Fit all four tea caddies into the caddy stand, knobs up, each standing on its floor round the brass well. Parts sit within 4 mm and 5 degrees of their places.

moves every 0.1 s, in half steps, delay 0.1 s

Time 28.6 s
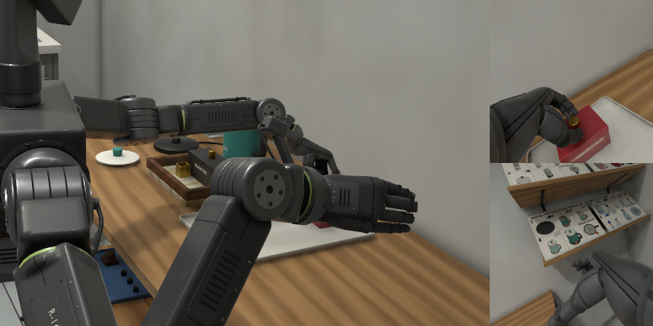C520 R545596488534545583594487469080t513490603i518589604m503590605r489590602l476588586e472636422 L553664668520593468406509466020t513477604i520443605m505444604r492466555l482467550e452625649

Lt500502501i500499500m500499501l500500501
Lm500499500
Lt501495500i498503500m498503500
Lt501492500i499506499m499506498r500499500
Lt501492499i499506498m499506497
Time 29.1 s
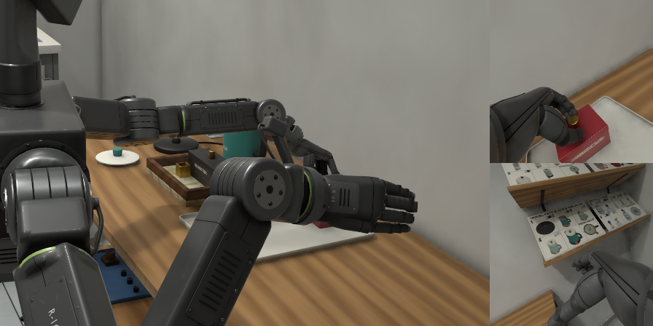C520 R545596488534545583594487469080t513490603i518589604m503590605r489590602l476588586e472636422 L553664668520593468407509466015t513474604i518446605m504446605r492467555l482467551e452625649

Lt501491498i500506498m500506497l500500499
Lt500488497i499506498m499506497
Lt500488497i499506498
Lm499506497
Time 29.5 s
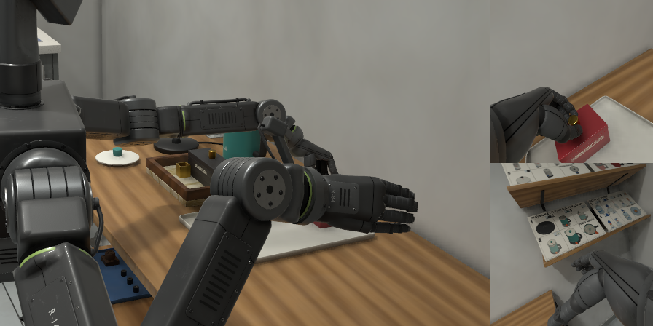C520 R545596488534545583594487469080t513490603i518589604m503590605r489590602l476588586e472636422 L553664668520593468406509466011t513472605i518447604m503449603r492466555l482467550e452625649

Lm500506497
Li499507498
Lm501505498
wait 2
L497484499
L497466499
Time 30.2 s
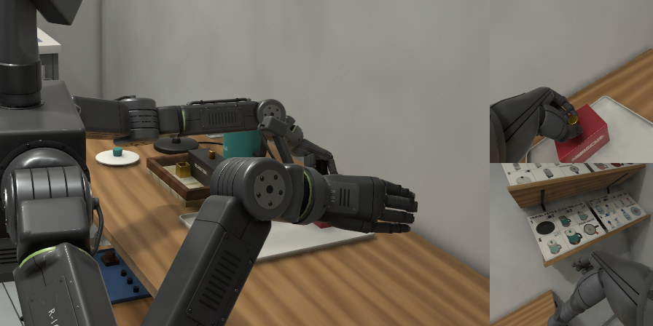C520 R545596488534545583594487469080t513490603i518589604m503590605r489590602l476588586e472636422 L553664668520593468406509466011t513472605i518447604m502449603r492466555l482467550e452625649

L497442499e500472509
L497428499e500462511
L497432499e503468507
L497448499
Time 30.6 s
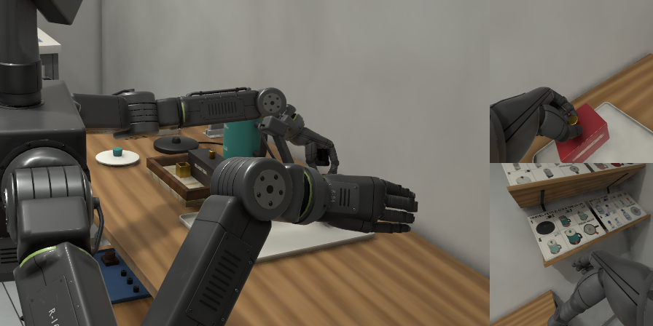C520 R545596488534545583594487469080t513490603i518589604m503590605r489590602l476588586e472636422 L553654668520593468407509466011t513472605i518447604m502449603r492466555l482467550e452620651

L498470501
L498484501
hold
hold
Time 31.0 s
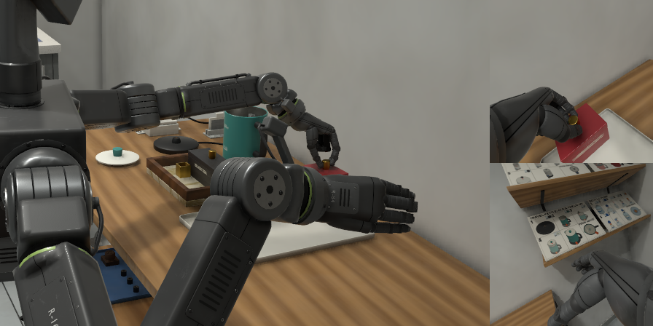C520 R545596488534545583594487469080t513490603i518589604m503590605r489590602l476588586e472636422 L553649668520593468407509466011t513472605i518447604m502449603r492466555l482467550e452618651

hold
L496480500500496500500
L493460503500490500500
L478440514500478500500
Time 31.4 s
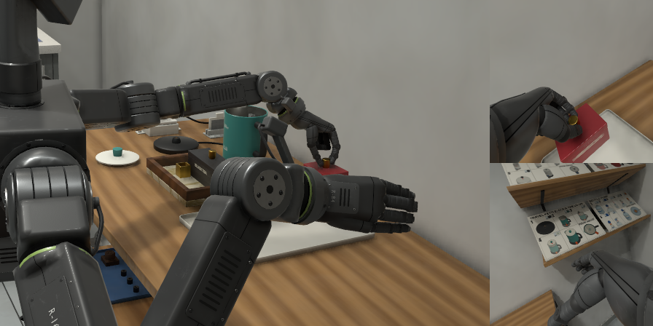C520 R545596488534545583594487469080t513490603i518589604m503590605r489590602l476588586e472636422 L553646668521593469407509463011t513472605i518447604m502449603r492466555l482467550e451617652

L460434529500468500500
L442450543500460500500
L430472555500458500500
L423490563499458503500
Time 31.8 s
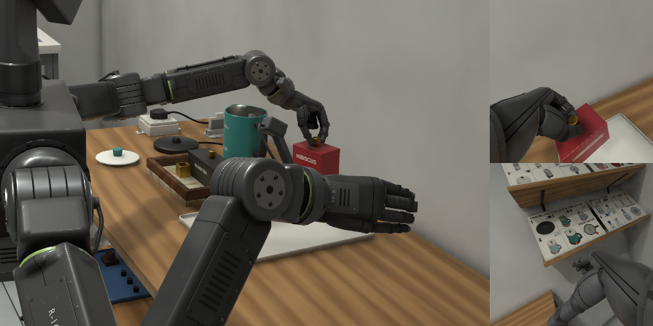C520 R545596488534545583594487469080t513490603i518589604m503590605r489590602l476588586e472636422 L543637677528593476420509440011t513472605i518447604m502450603r492466555l482467550e441614657

L420496566499458503500
L420496566498458501500
L419496564498458501500
L419498564499458503500
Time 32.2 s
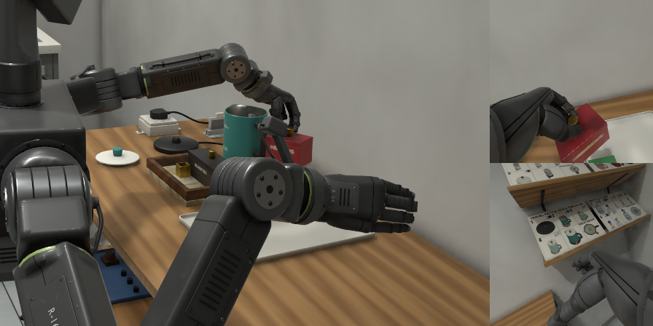C520 R545596488534545583594487469080t513490603i518589604m503590605r489590602l476588586e472636422 L530636688533593482437507423011t513472605i518447604m502450603r492466555l482467550e428613661

L421498563499458503500
L421498563501458502500
L421498563501458502500
L421498563501458502500
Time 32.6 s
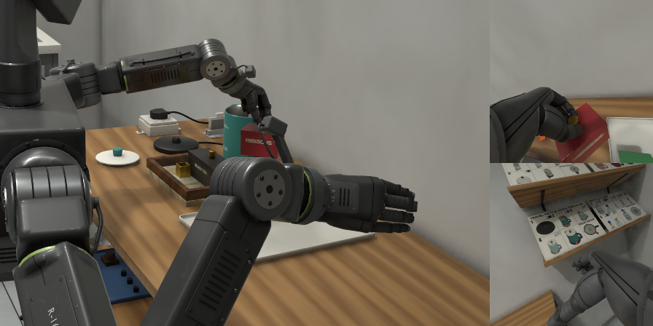C520 R545596488534545583594487469080t513490603i518589604m503590605r489590602l476588586e472636422 L516637701536593491459507409011t513472605i518447604m502450603r492466555l482467550e418611663

L422496565499458503500
L421496563498458501500
L421496563498456501500
L421496563501456502500
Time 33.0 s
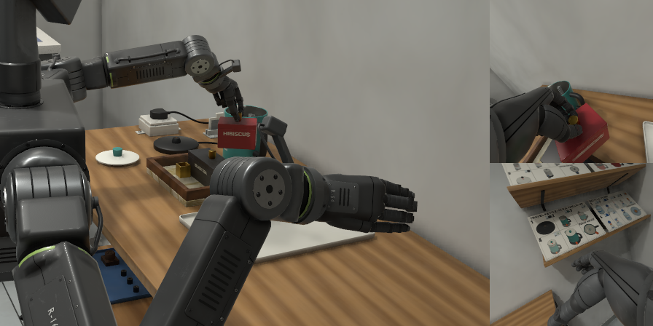C520 R545596488534545583594487469080t513490603i518589604m503590605r489590602l476588586e472636422 L502636713536593500485505401011t513472605i518447604m502450603r492466555l482467550e411608663

L422498565501456502500
L422498565501458502500
L421500563499458503500
L423504563499458503500
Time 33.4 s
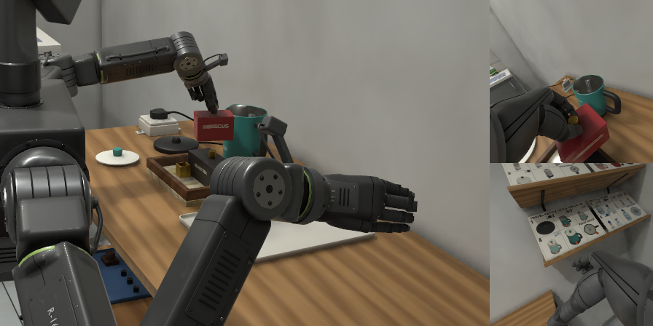C520 R545596488534545583594487469080t513490603i518589604m503590605r489590602l476588586e472636422 L487637726534594509513505401011t513472605i518447604m502450603r492466555l482467550e408607663

L427516557501460502500
L445542538501470502500
L465564515501482502500
L485568500
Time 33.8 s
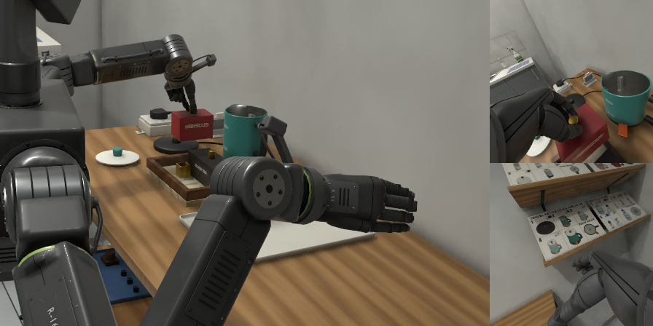C520 R545596488534545583594487469080t513490603i518589604m503590605r489590602l476588586e472636422 L477644734531594515532505405011t513472605i518447604m502450603r492466555l482467550e407608663

L493554494
L498532495
L498512495
hold
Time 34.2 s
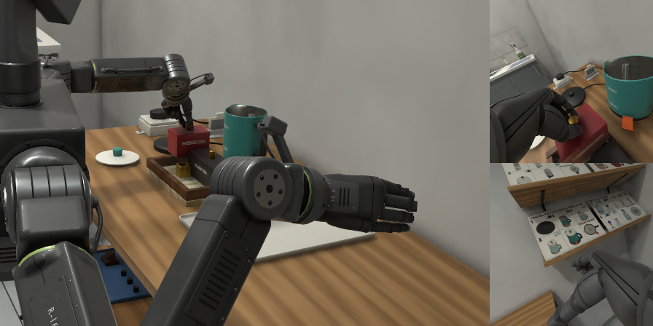C520 R545596488534545583594487469080t513490603i518589604m503590605r489590602l476588586e472636422 L476651733530594516533505406011t513472605i518447604m502450603r492466555l482467550e406609663

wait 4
L499496498
hold
hold
L498498495
L496502491
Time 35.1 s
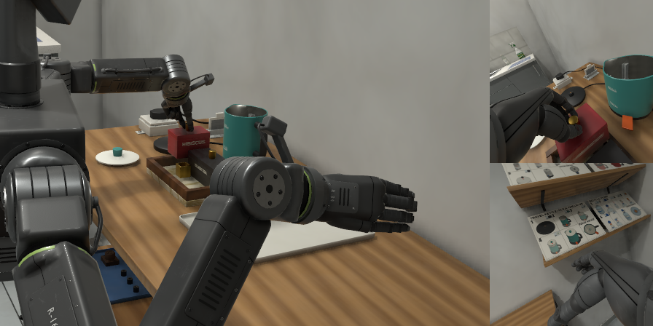C520 R545596488534545583594487469080t513490603i518589604m503590605r489590602l476588586e472636422 L476651733530594516533505406011t513472605i518447604m502450603r492466555l482467550e406609663

L494508487
L494512487498500501500
L496516491
L497516493
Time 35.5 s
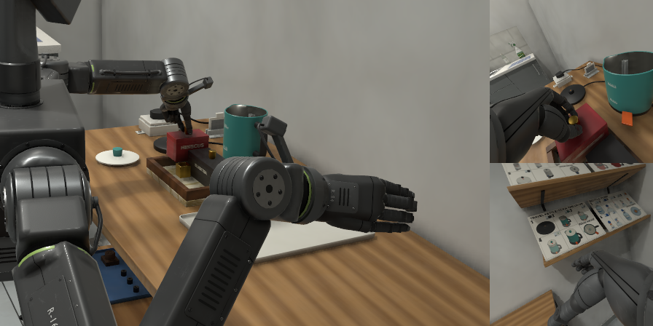C520 R545596488534545583594487469080t513490603i518589604m503590605r489590602l476588586e472636422 L475654731530594515533505406011t513472605i518447604m502450603r492466555l482467550e405609662

L498518496
L499520498
L500520500
L500518500e507502501
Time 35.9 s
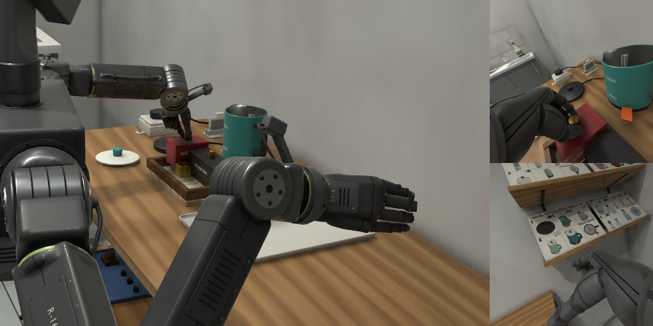C520 R545596488534545583594487469080t513490603i518589604m503590605r489590602l476588586e472636422 L476658731530594515533505406011t513472605i518447604m502450603r492466555l482467550e405610662

L500512500e507500501
L500508500e504498500
hold
hold
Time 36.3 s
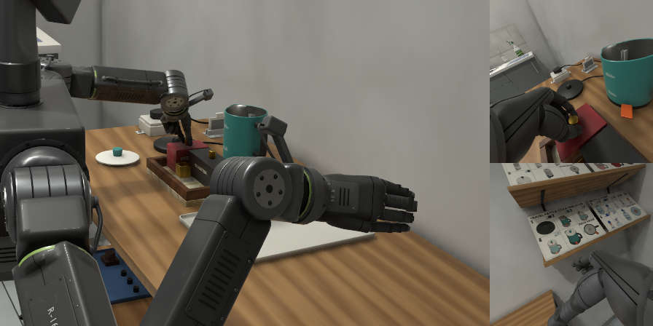C520 R545596488534545583594487469080t513490603i518589604m503590605r489590602l476588586e472636422 L476660732530594515533505406011t513472605i518447604m502450603r492466555l482467550e406609663

hold
Lt500492498i500505499m501504499
Lt500497499i500502499m500501499
L499494498t500501500i500499500m500499500
L499490498t500501500m500498500
L499476498502502499500t500502500i500498500m500498500
L498460496502508499500t500502500i500497500m500498500
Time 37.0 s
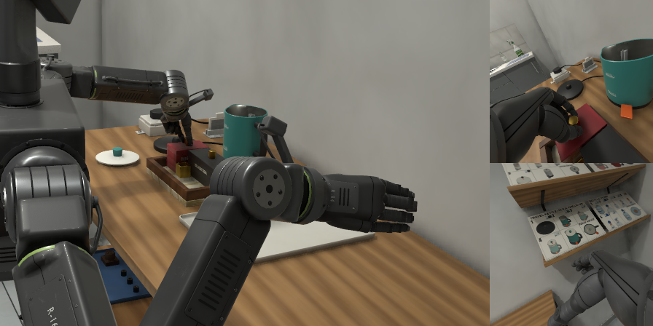C520 R545596488534545583594487469080t513490603i518589604m503590605r489590602l476588586e472636422 L476659732530594515533505406014t513474605i518446604m502448603r492466555l482467550e406609663

L505440487500518500500t500507499i500494500m500494500
L514428476500530500500t500510500i501491501m501490502
L523442463500538500500i501493501m502492502
L532466453500542500500t500505500i501497501m502496502
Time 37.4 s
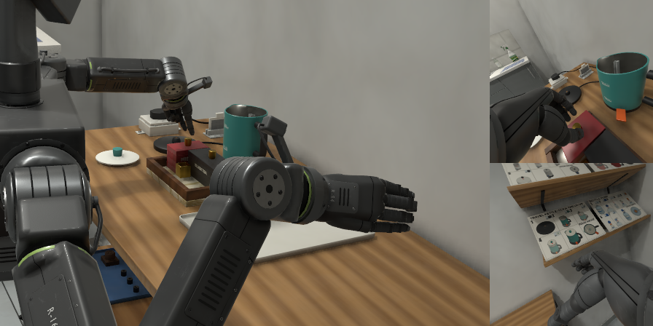C520 R545596488534545583594487469080t513490603i518589604m503590605r489590602l476588586e472636422 L478649729532594512520505402029t513481605i519439605m503440604r492466555l482467550e402606662

L536488447500544500500i501500500m502499501
L537496446500544500500
L537498446500544500500
L537498446499544498500
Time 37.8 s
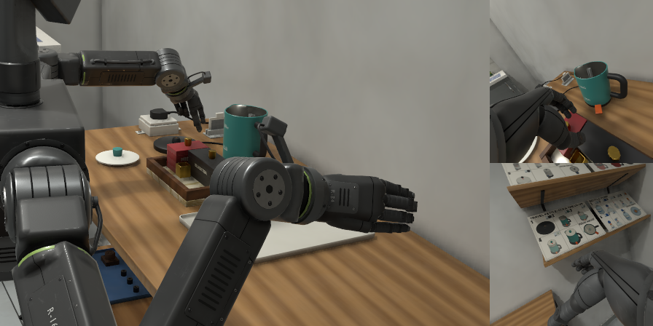C520 R545596488534545583594487469080t513490603i518589604m503590605r489590602l476588586e472636422 L485647719533594503493506400034t513484605i520438605m505438605r492466555l482467550e399604662

L537500446499544498500
L537500446499544498500
L537500446500544500500
L537498446500544500500
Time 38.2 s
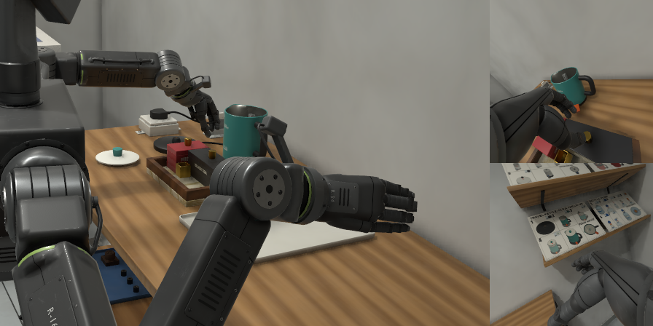C520 R545596488534545583594487469080t513490603i518589604m503590605r489590602l476588586e472636422 L492647709533594494466506406034t513484605i520438605m505438605r492466555l482467550e399604662

L537498446497544499500
L537498446497544499500
L537498446499544498500
L538498448500544500500
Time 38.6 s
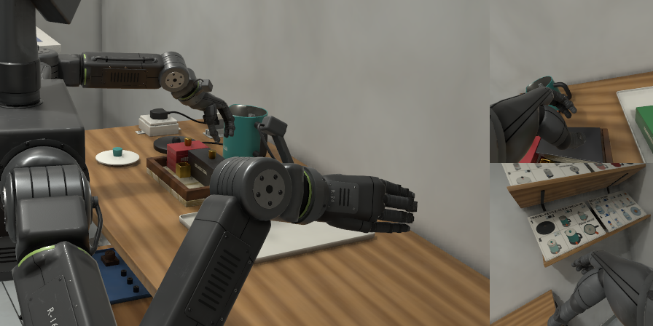C520 R545596488534545583594487469080t513490603i518589604m503590605r489590602l476588586e472636422 L499647699530594484441505419034t513484605i520438605m505438605r492466555l482467550e401605662

L538498448500544500500
L539498445500544500500
L539498445499544498500
L539500445499544498500
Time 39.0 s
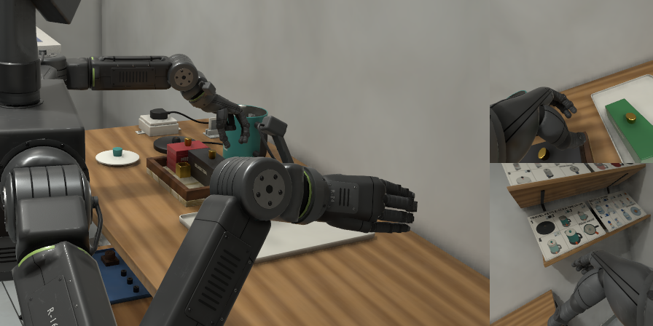C520 R545596488534545583594487469080t513490603i518589604m503590605r489590602l476588586e472636422 L506647690524594477421505439034t513484605i520438605m505438605r492466555l482467550e406608663

L539504445499544498500
L540508443500544500500
L542516442500544500500e552518499
L542522442500542500500
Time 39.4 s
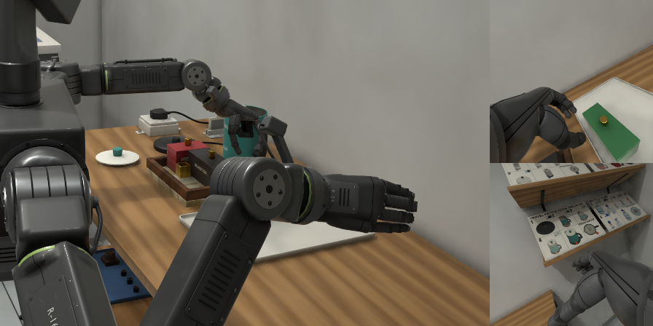C520 R545596488534545583594487469080t513490603i518589604m503590605r489590602l476588586e472636422 L514648679517594471407505463034t513484605i520438605m505438605r492466555l482467550e414612663

L535526450499534498500
L526524460499524498500
L514516478500514500500
hold
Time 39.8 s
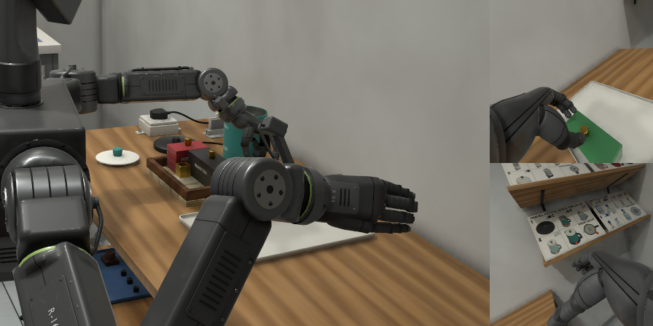C520 R545596488534545583594487469080t513490603i518589604m503590605r489590602l476588586e472636422 L520653671511594468402506483034t513484605i520438605m505438605r492466555l482467550e421615662

hold
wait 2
L497500499
L497506499t500494500i500505500m500505500
L497516499
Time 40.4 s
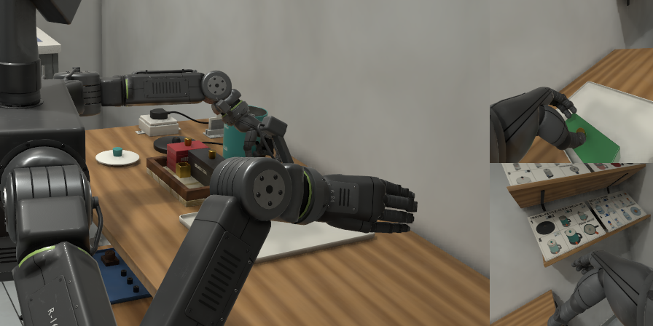C520 R545596488534545583594487469080t513490603i518589604m503590605r489590602l476588586e472636422 L520654670510594468401505485032t513483605i520438605m505439605r492466555l482467550e421615662

L497526499t500498500i500502500m500502500
L497536499t500495499i500502500m500503499
L497540499t500500499i501500500m500501500
L500538500t500494499i500503499m500503499
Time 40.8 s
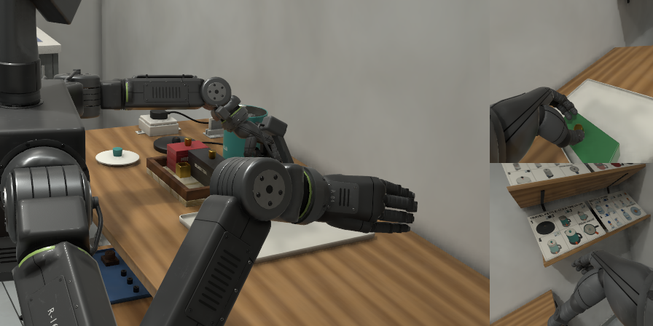C520 R545596488534545583594487469080t513490603i518589604m503590605r489590602l476588586e472636422 L520659670510594468401505485024t513478604i520442605m505442605r492466555l482467550e421617662

L499526498t501491498i499505499m500505499r500500498l501500498
L497514499t501488497i499506499m500506498
Lt500504501i500499501m500498501r500500501l500500501
Lt499508502
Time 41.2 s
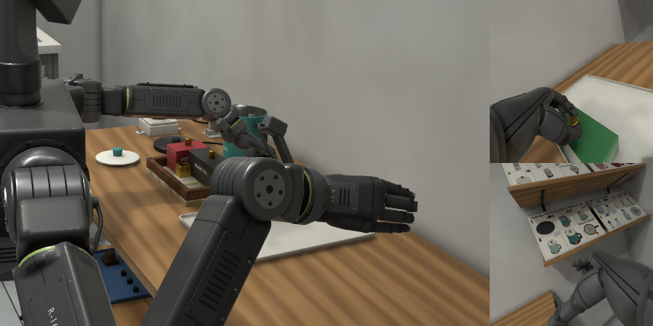C520 R545596488534545583594487469080t513490603i518589604m503590605r489590602l476588586e472636422 L520663670510594468401505485013t514472603i519446604m505446604r492466554l482467548e422618661

Lt499509502i501496501m500496501
Lt499504501i500498500
Lt499500500m500499500
Lt501492500i498503501m498503501
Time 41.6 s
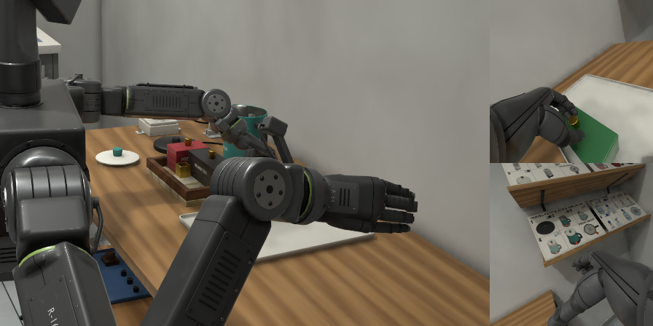C520 R545596488534545583594487469080t513490603i518589604m503590605r489590602l476588586e472636422 L520663671510594468401505485025t512480605i520442605m505442605r492466556l482467550e422618661

Lt501491499i499506498m499506497
Lt501490499m499506498
Lt501490498i499506498m500506497
Lt501490498i499506498m500506497
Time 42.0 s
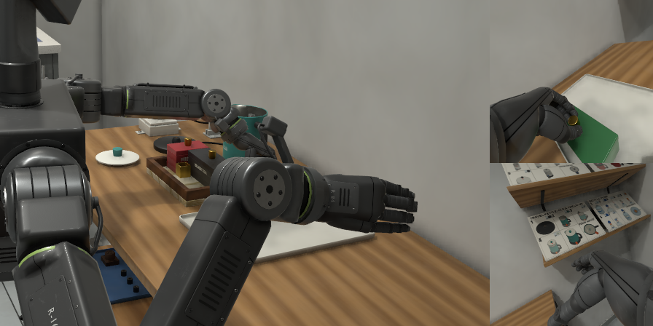C520 R545596488534545583594487469080t513490603i518589604m503590605r489590602l476588586e472636422 L520663670510594468401505485011t513472605i518447605m504448603r492466556l482467550e422618661

Lt501488497m499506497
Lt500488497
Lt499487496m500506497
hold
Li499506498
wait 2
L499484498
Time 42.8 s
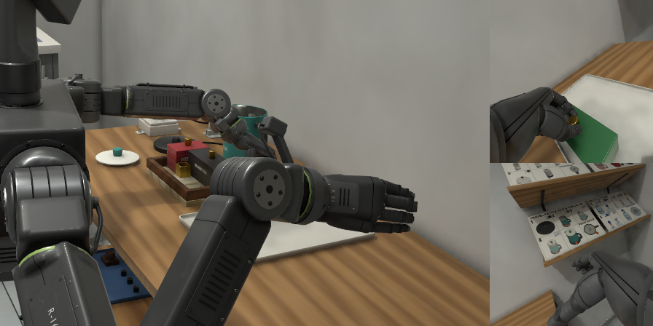C520 R545596488534545583594487469080t513490603i518589604m503590605r489590602l476588586e472636422 L520663671510594468401505484010t513471605i518447604m502448603r492466556l482467550e422618661

L499466498
L500442500
L497426499
L497430499
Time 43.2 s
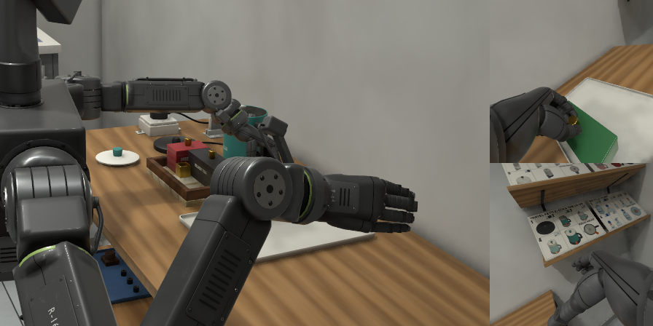C520 R545596488534545583594487469080t513490603i518589604m503590605r489590602l476588586e472636422 L520653671510594468401505484011t512471605i518447604m502448603r492466556l482467550e421616662

L497446499
L499468498
hold
hold
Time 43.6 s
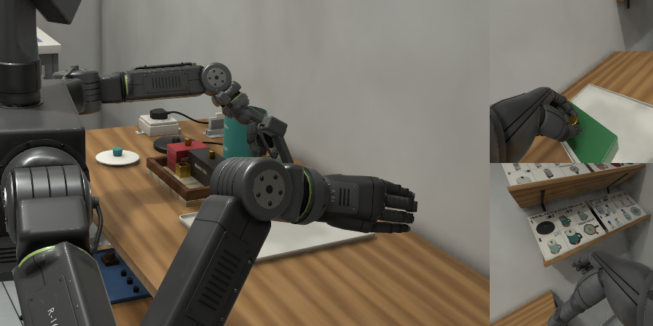C520 R545596488534545583594487469080t513490603i518589604m503590605r489590602l476588586e472636422 L520648670510594468401505484011t512471605i518447604m502448603r492466556l482467550e421614662

hold
L496482500499492498500
L494466501500484500500
L486450504500474500500
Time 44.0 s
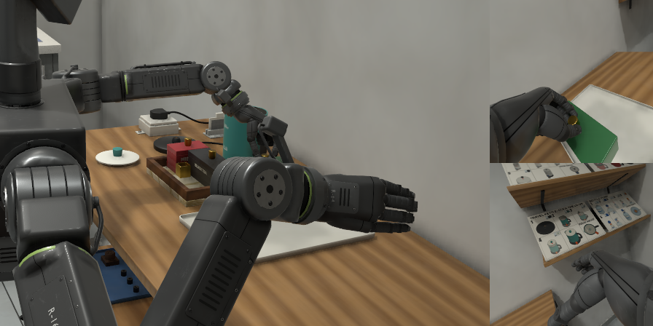C520 R545596488534545583594487469080t513490603i518589604m503590605r489590602l476588586e472636422 L520646671512594468402505480011t512471605i518447604m502448603r492466556l482467550e420613662

L480446509500466500500
L471454513500462500500
L464464518500460500500
L459476520499458503500
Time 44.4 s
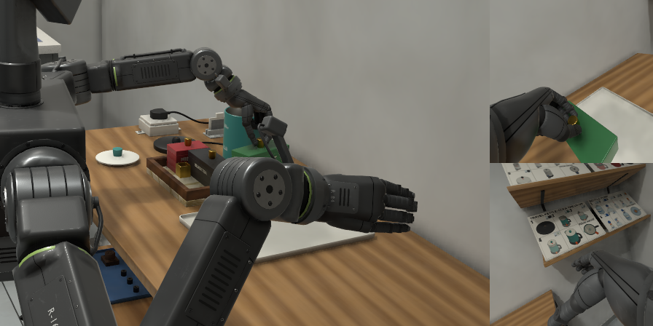C520 R545596488534545583594487469080t513490603i518589604m503590605r489590602l476588586e472636422 L516638673518594471409505458011t512471605i518447604m502448603r492466556l482467550e413609663

L455486522499456503500
L453492523499456503500
L453496523500458500500
L454498525500458500500
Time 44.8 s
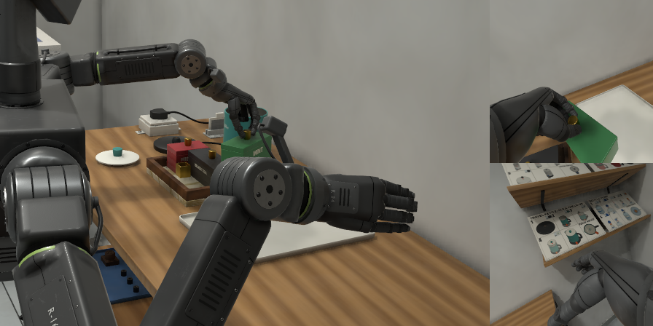C520 R545596488534545583594487469080t513490603i518589604m503590605r489590602l476588586e472636422 L508636678525594477424504435011t512471605i518447604m502448603r492466556l482467550e405605663

L452498526501458502500
L451498524499458503500
L453498523499456503500
L453498523499456503500
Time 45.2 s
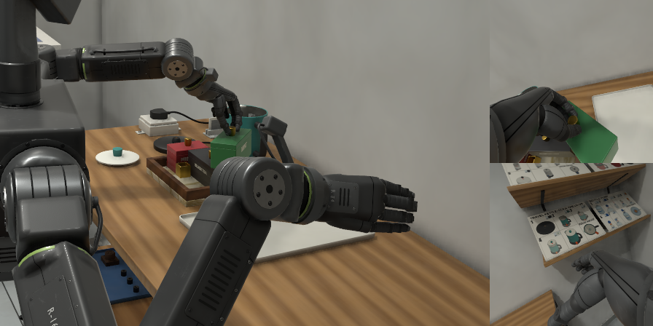C520 R545596488534545583594487469080t513490603i518589604m503590605r489590602l476588586e472636422 L500636683529594484445503417011t512471605i518447604m502448603r492466556l482467550e398603662

L454496525501456502500
L454496525501458502500
L452496526501458502500
L453498523499458503500
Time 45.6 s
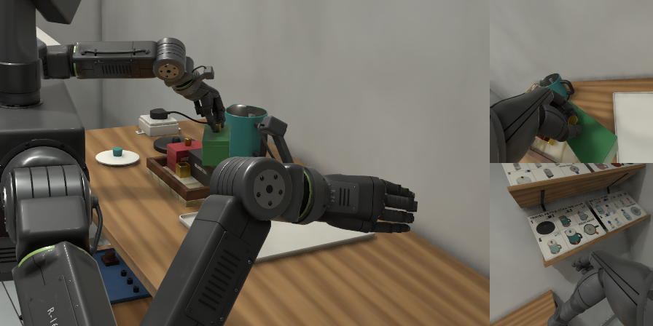C520 R545596488534545583594487469080t513490603i518589604m503590605r489590602l476588586e472636422 L492636688532595492469503405011t512471605i518447604m502448603r492466556l482467550e394601661

L453500523499458503500
L454508525501458502500
L457518526501458502500
L461542526501462502500
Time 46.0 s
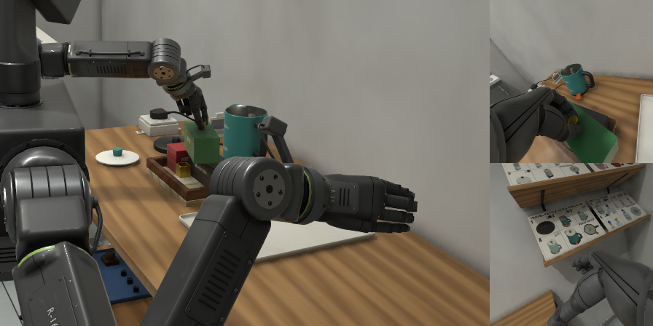C520 R545596488534545583594487469080t513490603i518589604m503590605r489590602l476588586e472636422 L483638693532595501496502400011t512471605i518447604m502448603r492466556l482467550e392600660

L467560524498468501500
L478566519500478500500
L488554512500488500500
L495532504
